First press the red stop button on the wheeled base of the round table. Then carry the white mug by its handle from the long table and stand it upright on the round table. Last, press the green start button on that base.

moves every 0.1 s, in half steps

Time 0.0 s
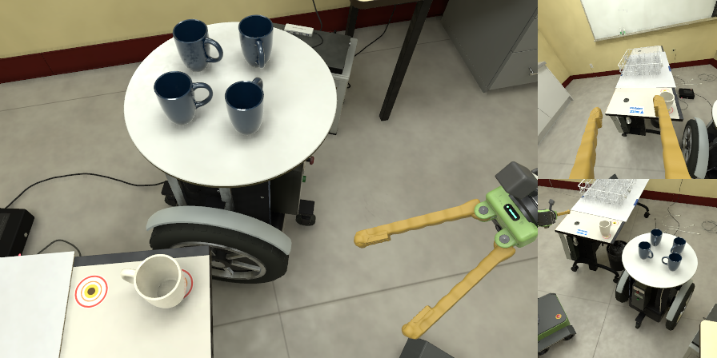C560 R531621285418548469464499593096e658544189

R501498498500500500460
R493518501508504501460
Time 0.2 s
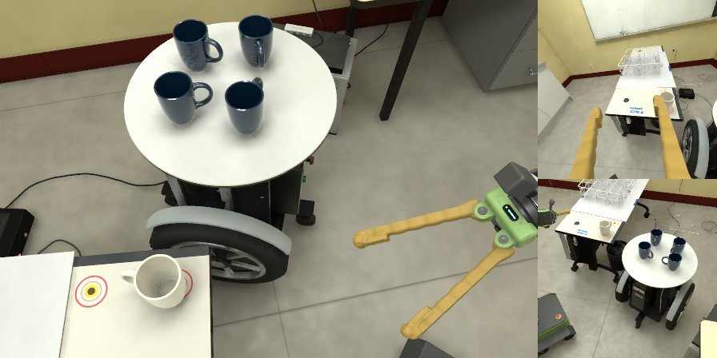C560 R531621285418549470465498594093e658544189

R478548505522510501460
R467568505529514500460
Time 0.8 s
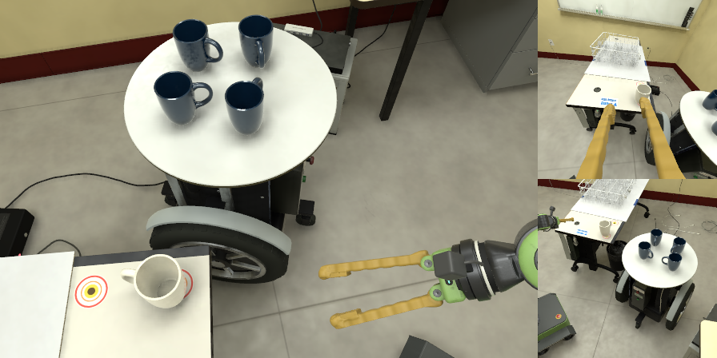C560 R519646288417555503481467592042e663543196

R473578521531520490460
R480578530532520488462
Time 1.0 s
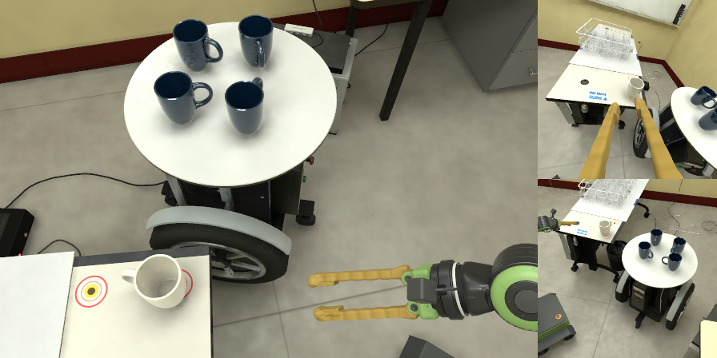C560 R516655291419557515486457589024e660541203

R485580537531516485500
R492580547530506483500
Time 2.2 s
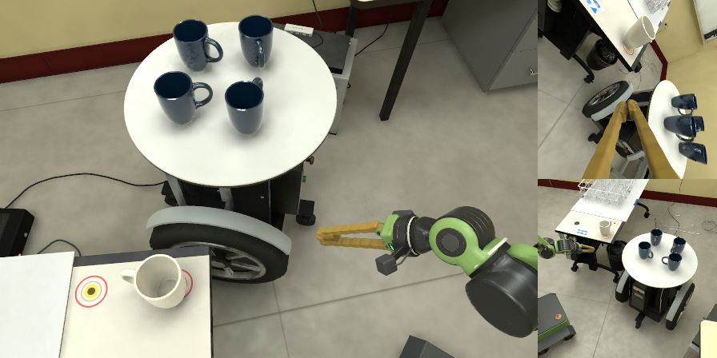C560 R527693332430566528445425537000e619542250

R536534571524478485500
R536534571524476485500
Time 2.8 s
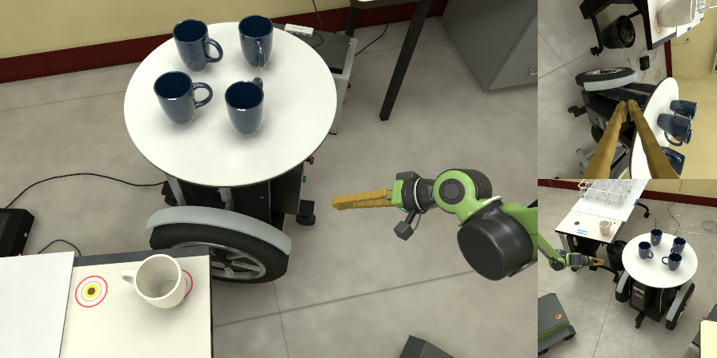C560 R538705356432568527429430498000e615550272

R534532570524476487500
R535534573524476487500
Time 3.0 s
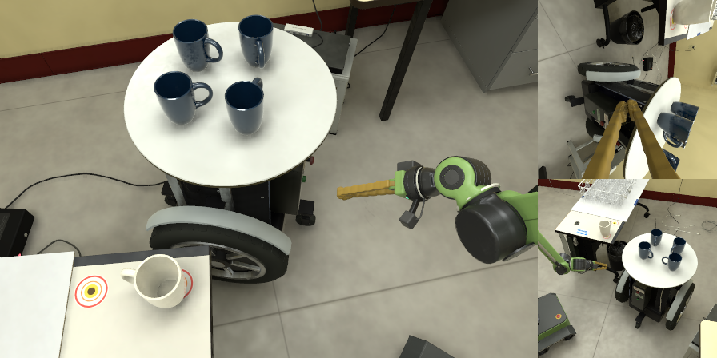C560 R542709364433569527427434484000e615553279

R533534572525476487500
R531536571525476487500
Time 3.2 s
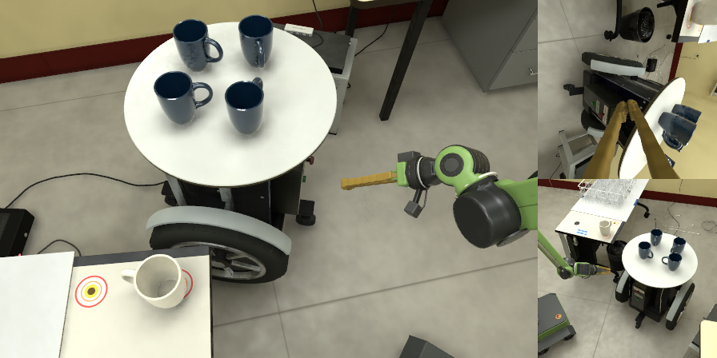C560 R545714372433569527426439471000e615557286

R531536571525476487500
R529538571525476489500
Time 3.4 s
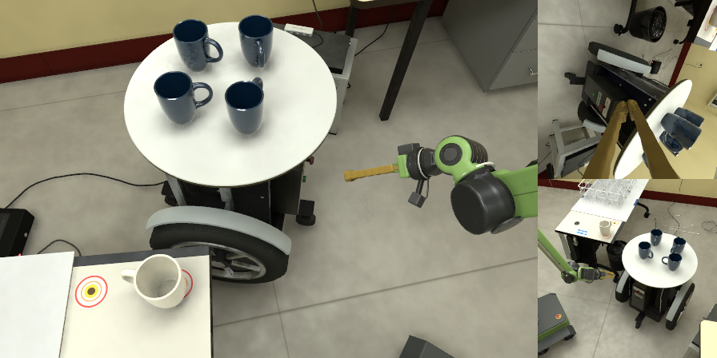C560 R549718380433569527427446458000e616561293

R527538572523476488500
R525540571524476487500
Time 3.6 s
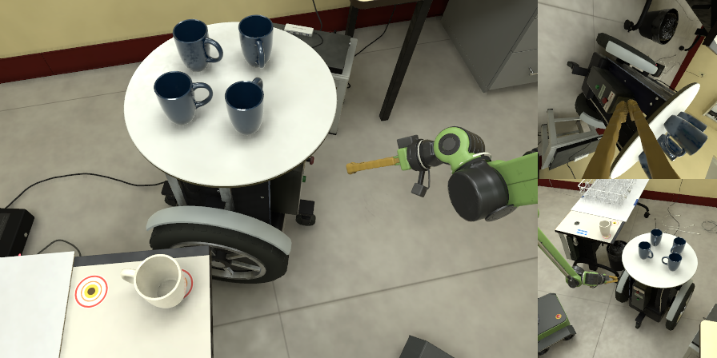C560 R551723388434570527429453447000e617566299

R523542570525476489500
R521544571525474489500
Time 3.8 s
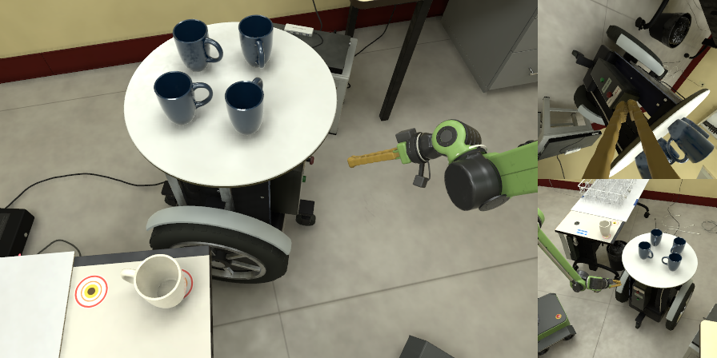C560 R554728396434570527433461436000e618571306

R519546570525474489500
R513548568525476489500
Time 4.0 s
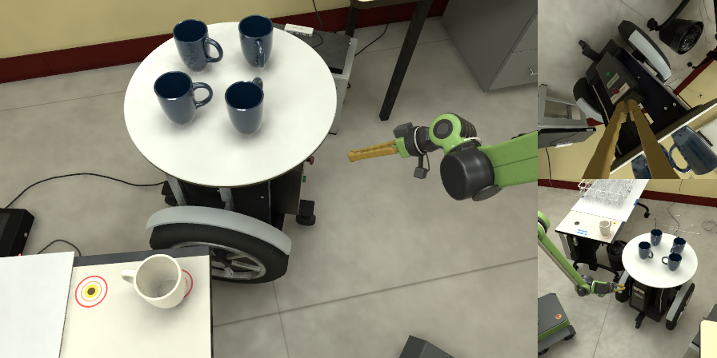C560 R556733404434570526439470426000e618577312

R509552568525476489500
R500554564525476489500
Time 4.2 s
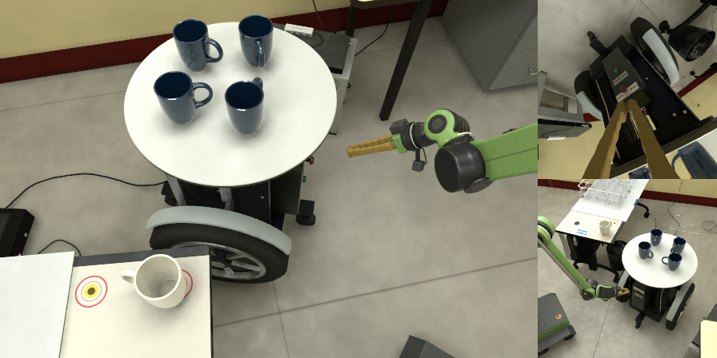C560 R556739411434571527446480418000e618584318

R491558559525476489500
R479558550525476489500
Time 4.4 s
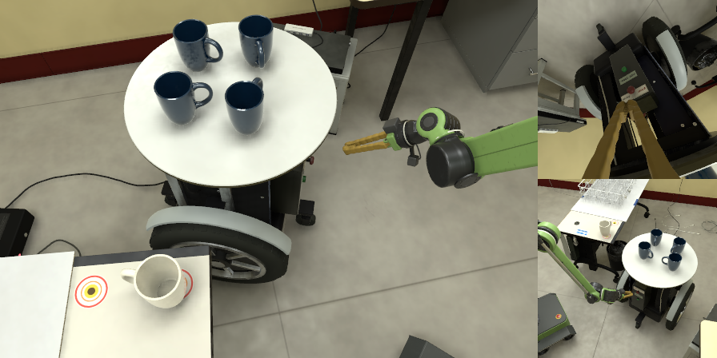C560 R554746417435571527453490412000e617591323

R470554537524478491500
R474536519516484494500
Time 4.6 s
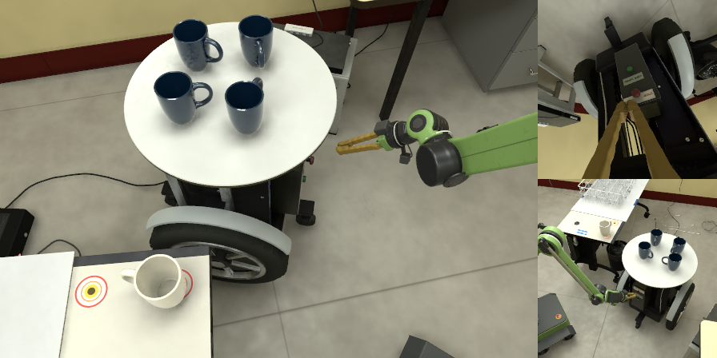C560 R551752421434571527461498408000e615598327

R489514506
hold
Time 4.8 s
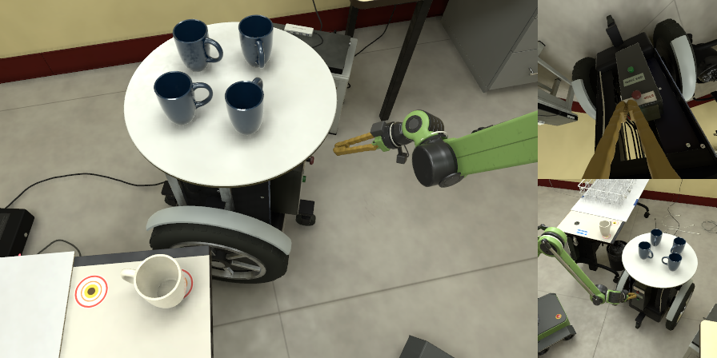C560 R550753421434571527462500407000e614600328

R502498501
hold
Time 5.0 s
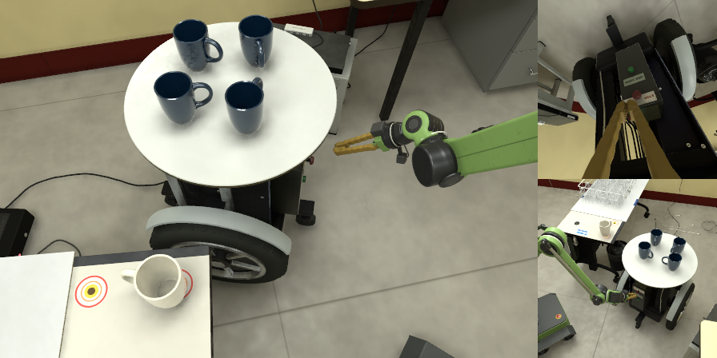C560 R550753421435571527462500408000e614600328

hold
R503496499
hold
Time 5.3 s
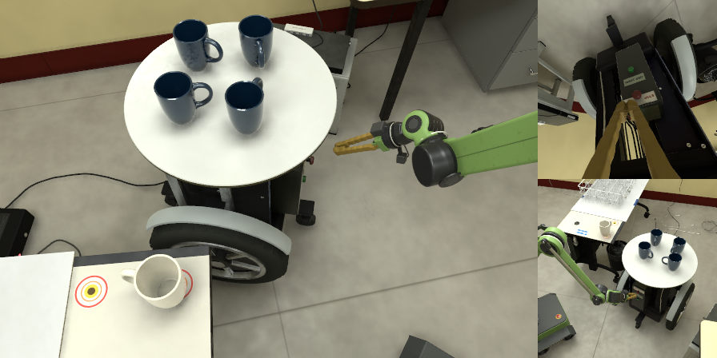C560 R550753421435571527462500408000e614600328

R503496499
hold
hold
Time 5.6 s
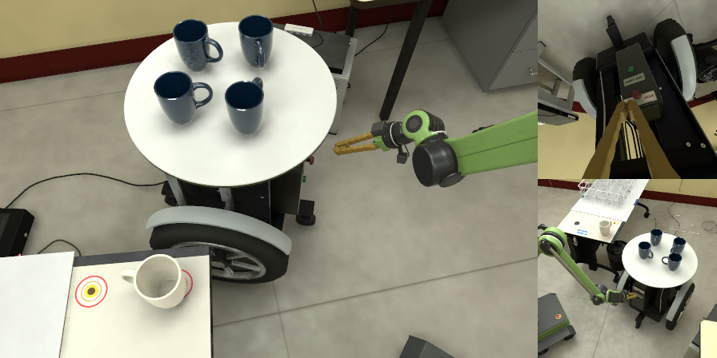C560 R550753421435571527462500408000e614599328

R500502500
R491520500
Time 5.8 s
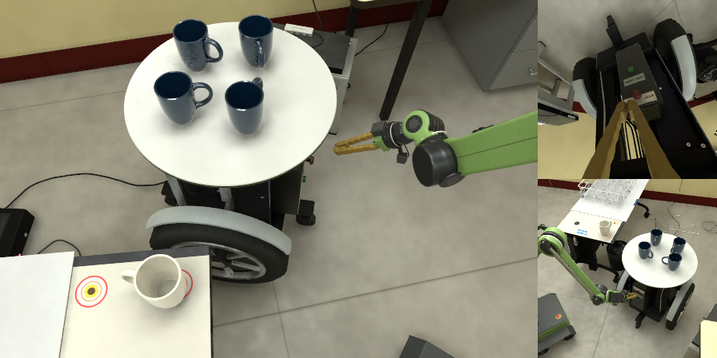C560 R550753421435571527462500408000e614600328

R480540500
R474552499
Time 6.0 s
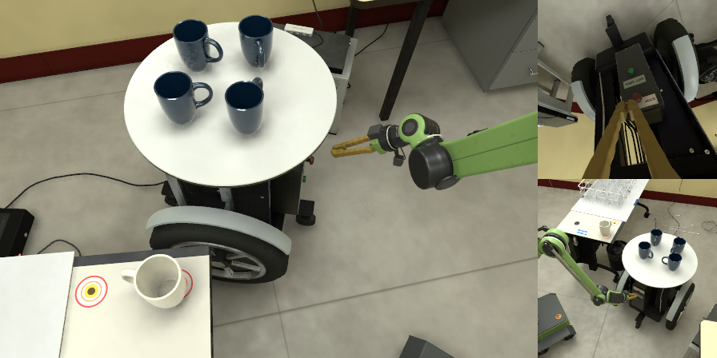C560 R548758422435571527462500408000e612604330

R470552498
R470542499
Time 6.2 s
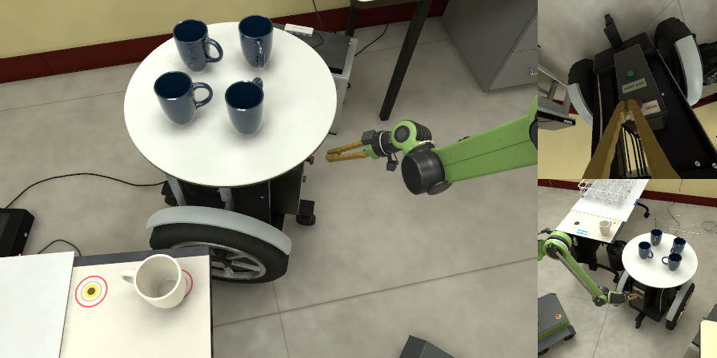C560 R544764421434571527462500408000e609609332

R471528502
R470512504
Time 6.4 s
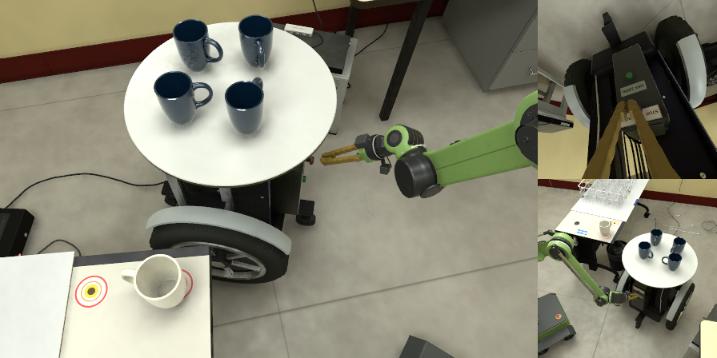C560 R541767422435571527462500408000e607612333

R472502505
R477496503
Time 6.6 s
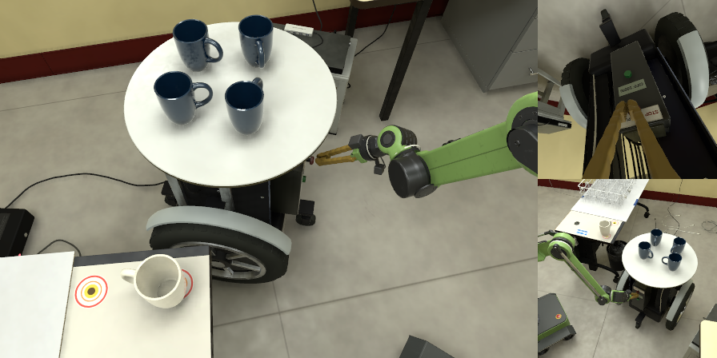C560 R538768422435571527462500408000e605613333

R484498501
R488498501
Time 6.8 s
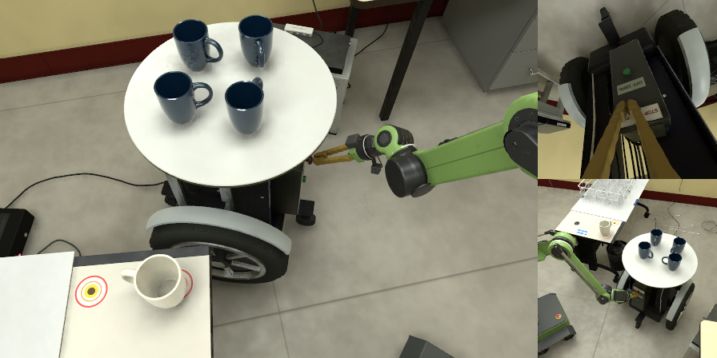C560 R536768423435571527462500408000e604613332

hold
hold
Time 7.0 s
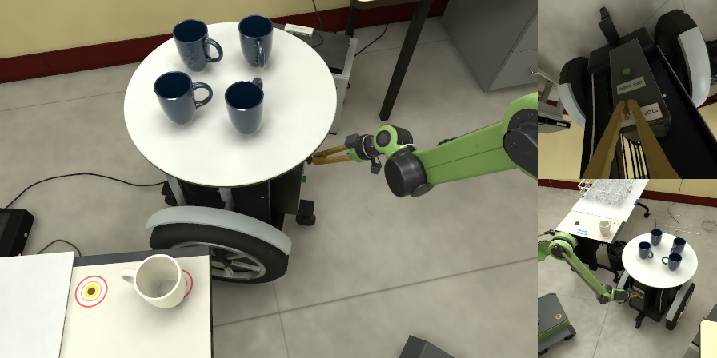C560 R536768423435571527462500408000e604613332

R530496492501500498540
R561492477500498496540
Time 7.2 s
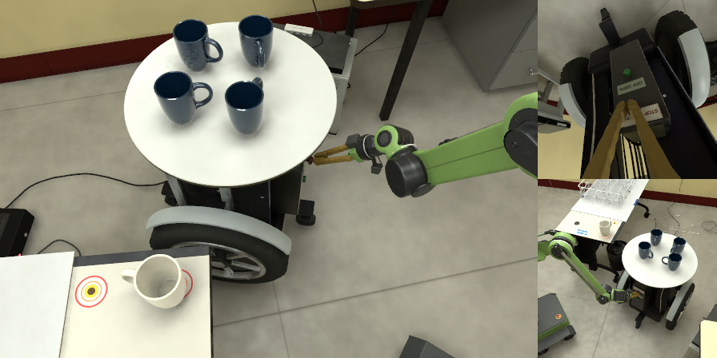C560 R538768422435571527462500408000e605612332

R558476450499498493540
R536462426498498490540
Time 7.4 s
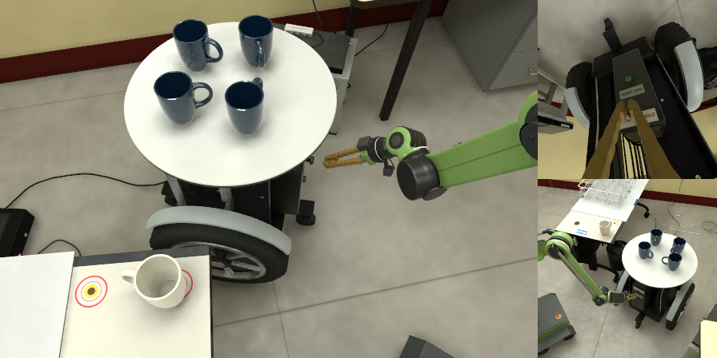C560 R545766417437573526462501407004e608608331

R508450414496498489540
R487448413497498488538
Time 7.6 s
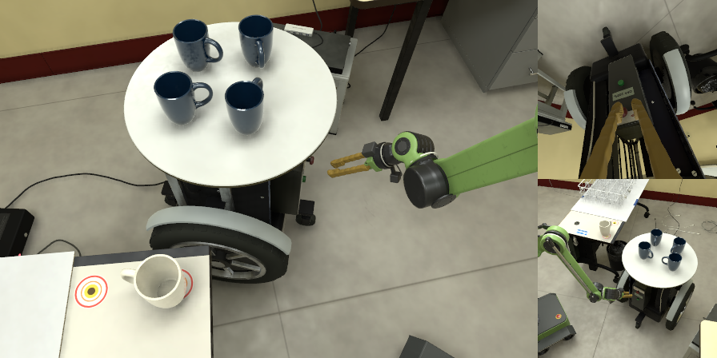C560 R546760408440576525463501407021e608600326

R471446414497498488500
R465446418495498487500
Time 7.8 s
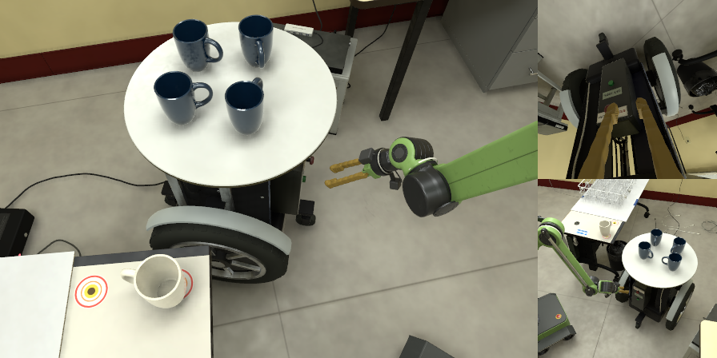C560 R543755398443579524463502407039e605591320

R461446421495496487500
R458444424496496489500
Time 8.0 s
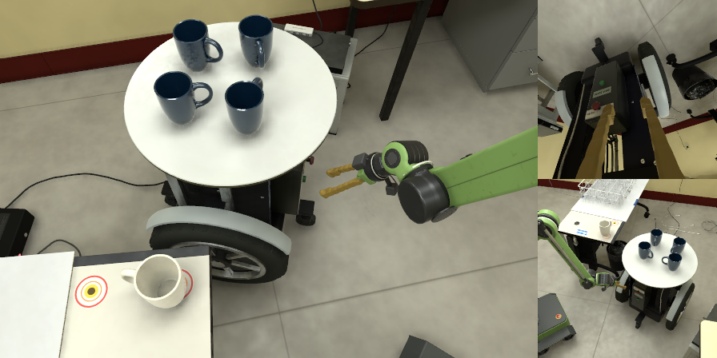C560 R538749389447582522465503407050e601584312

R454444427496498489500
R450444427496498489500
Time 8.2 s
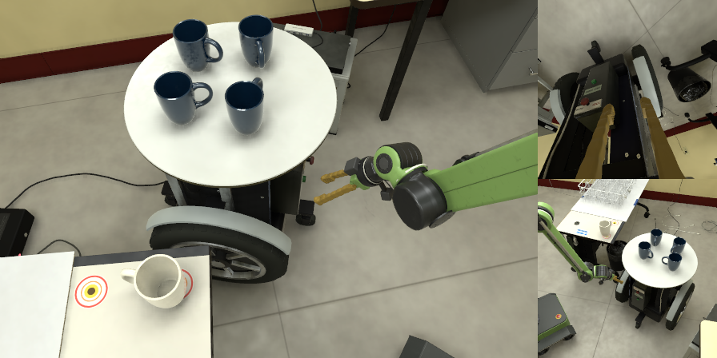C560 R533743381451585521465503406050e599577305

R448442430496496489500
R447442434496496489500
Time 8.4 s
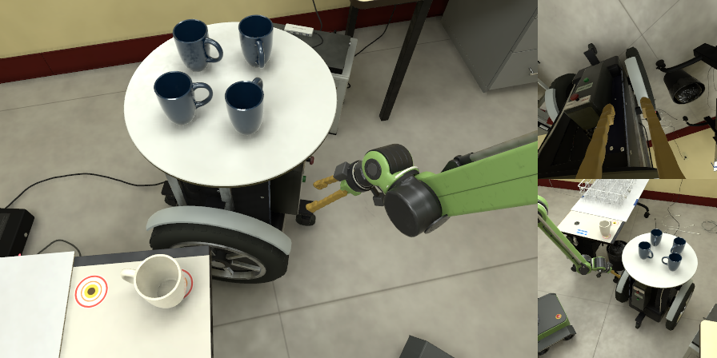C560 R527737374454587519467503406050e596571296

R443440437498498490500
R441440440498498490500
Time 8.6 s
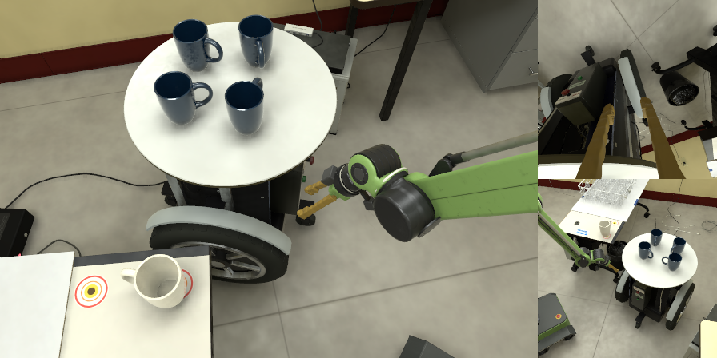C560 R521730367458589518467503406050e595565288

R440438444496496489500
R437438450496496489500
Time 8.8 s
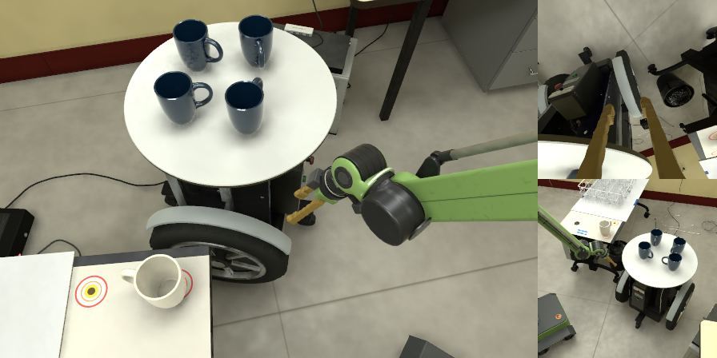C560 R514723361462591516469504405050e594561281

R436438453495498491500
R431438458497498492500
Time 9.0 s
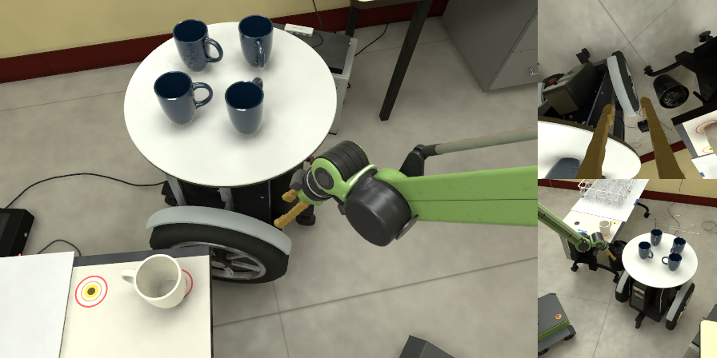C560 R507717356466593514469503405050e593558274

R427438462498496490500
R425438466496496489500
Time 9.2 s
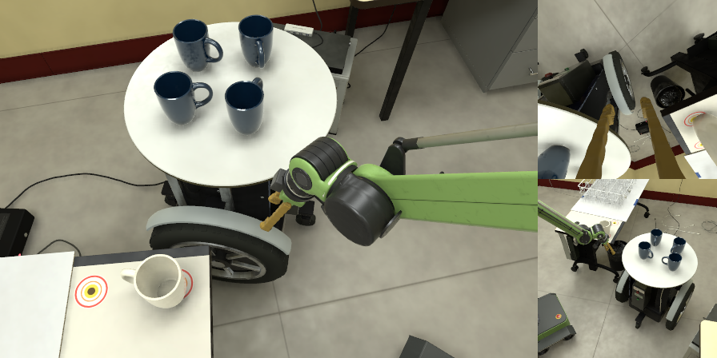C560 R498710351470595513471504404050e592556269

R425440468495498491500
R422442469497498492500
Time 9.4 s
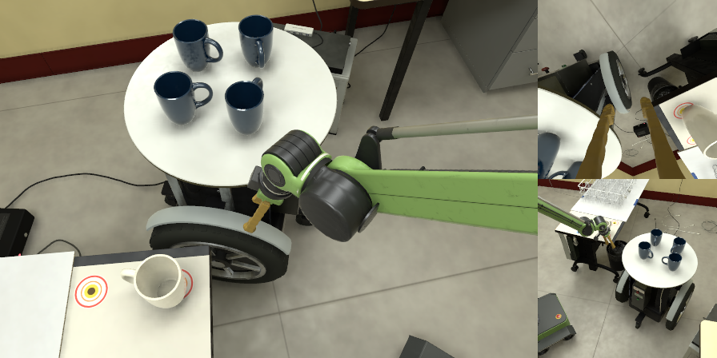C560 R490703348474596511472503404050e590556266

R419446470495496491500
R417448469495496491500
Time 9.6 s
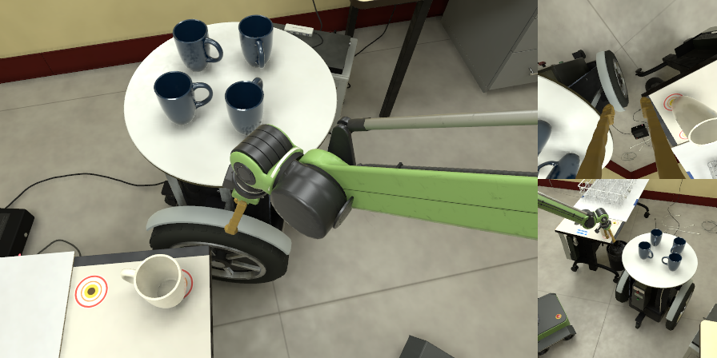C560 R481697344478597509473503404050e587556264

R416454466498498490500
R416456462498498490500
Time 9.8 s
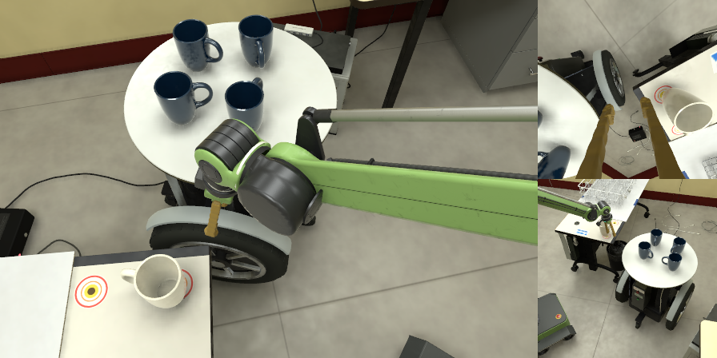C560 R471692341483598508474503404050e583558263

R414460461495496491500
R416466457495496491500
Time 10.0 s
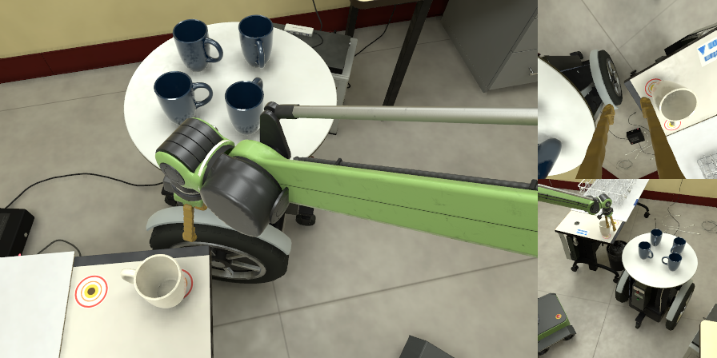C560 R461688337487599506475503403050e578560262

R414472452495498491500
R416478449495498491500
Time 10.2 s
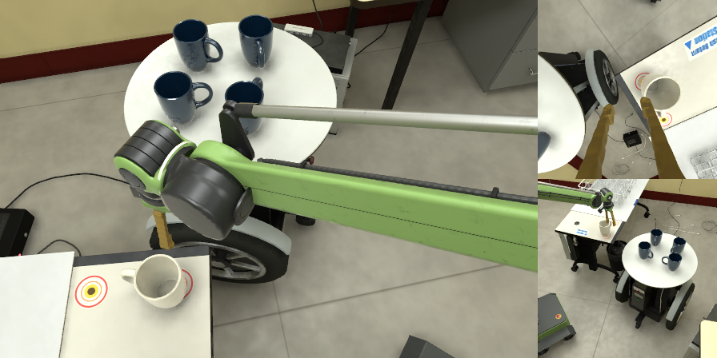C560 R452685332491599504476502403050e572564261

R417488445495498491500
R420500444495496491500
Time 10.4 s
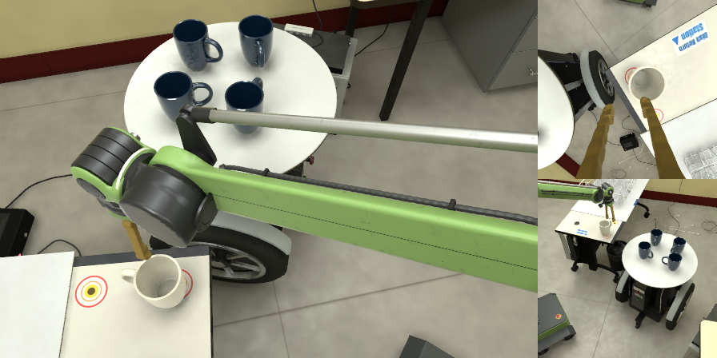C560 R442684326495600502477501403050e566568261

R435514451497496492500
R452524461496498494500
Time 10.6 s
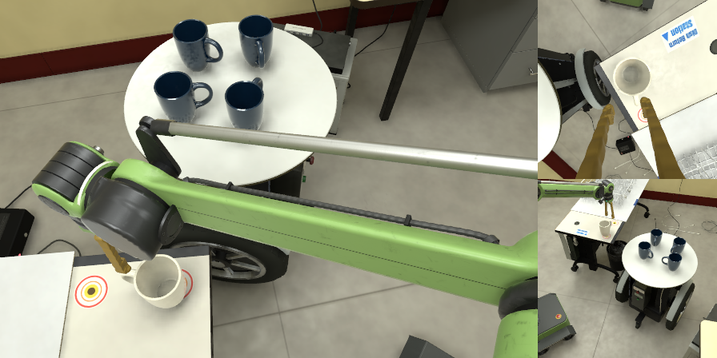C560 R434685320499600501478501402050e559573260

R474516475
hold
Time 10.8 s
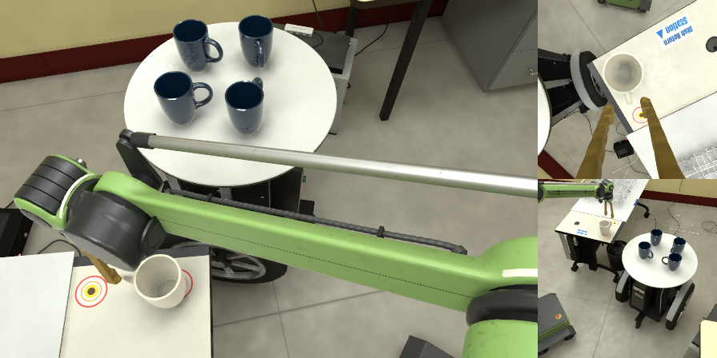C560 R431688317500600500479500402050e556576260

hold
hold
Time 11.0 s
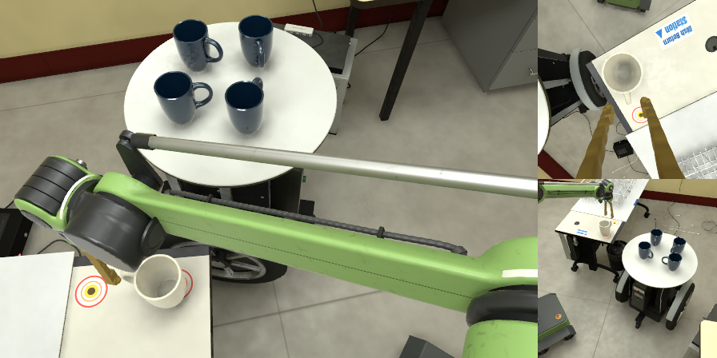C560 R431688317500600500479500402050e556576260

R498528499
R496556498500502500500
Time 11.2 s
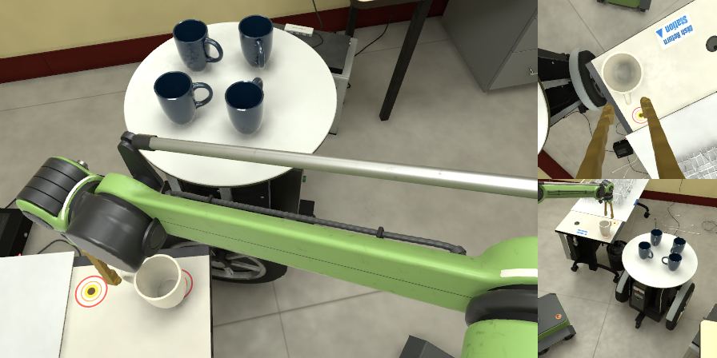C560 R431690317500600500479500402050e555577260

R496564500
R500554500
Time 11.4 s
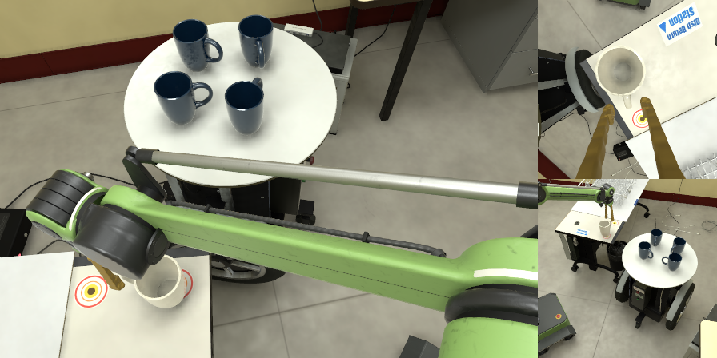C560 R430698317500600500478500402050e553580261

R503544499
R501534498
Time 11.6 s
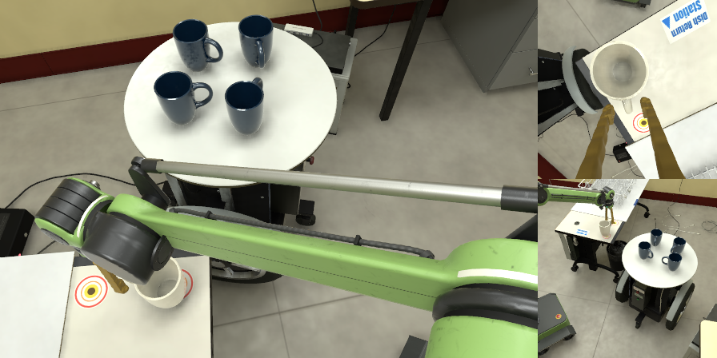C560 R430703317500600500478500402050e551582262

R500516500
R500502500
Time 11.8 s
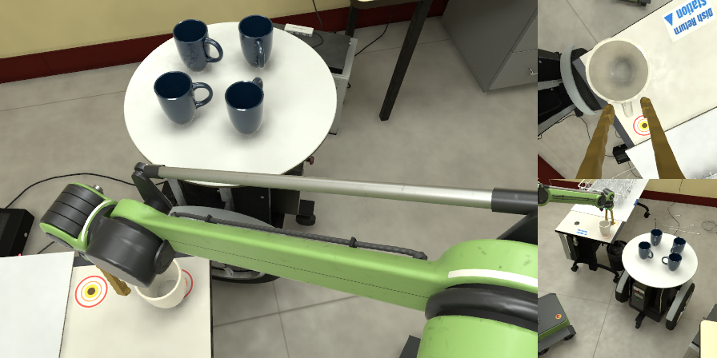C560 R430706317500600500478500402050e550583262

hold
hold
R503498499500500500460
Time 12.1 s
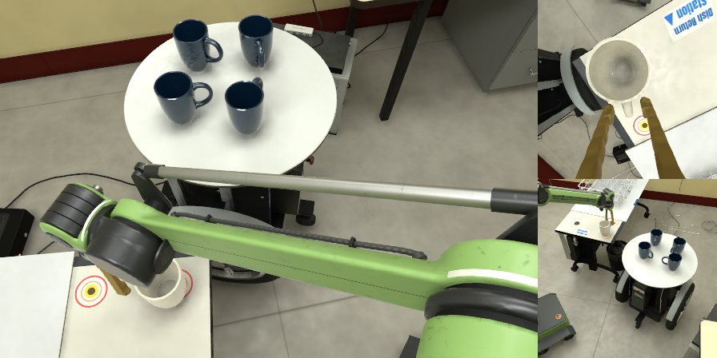C560 R430706317500600500478500402050e550583262

R503498499500500500460
R500496500500500500460
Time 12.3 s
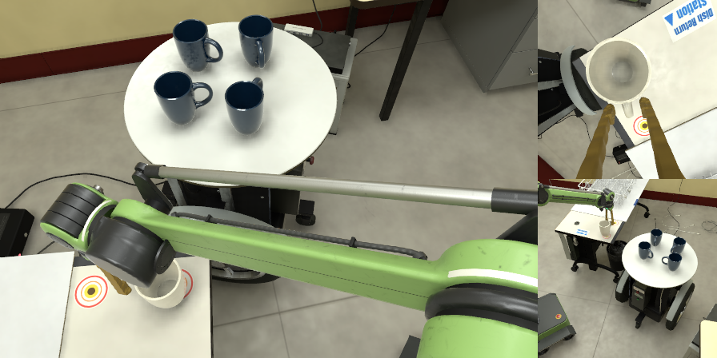C560 R430706317500600500478500402044e551583262

R500496500500500500460
R501498498500500500464
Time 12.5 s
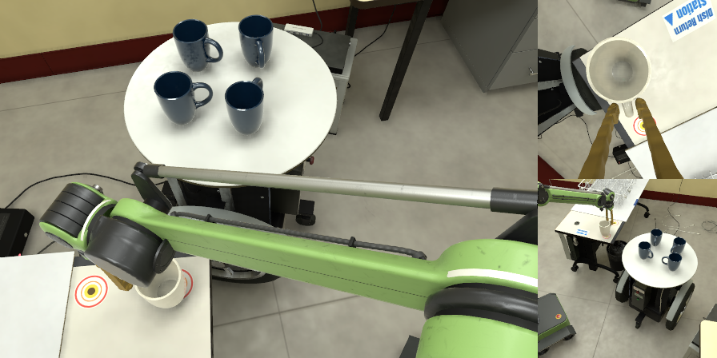C560 R430706317500600500478500402027e550583263

hold
hold
